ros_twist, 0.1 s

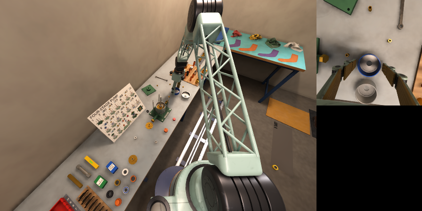R 904 -15 844, 0 0 -100, 82 -58 0, 106. Base. Head -2 55. Camera 52 207 1762, 58 -2 -82, -4 -100 0

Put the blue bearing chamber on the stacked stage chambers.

twist: {linear: {x: 0.000, y: 0.000, z: 0.000}, angular: {x: 0.00, y: 0.00, z: 0.00}}
gripper: {position: 0.082}
cmd_vel: {linear: {x: 0.000, y: 0.000}, angular: {z: 0.00}}
head: {pan: 0.00, tilt: 0.00}
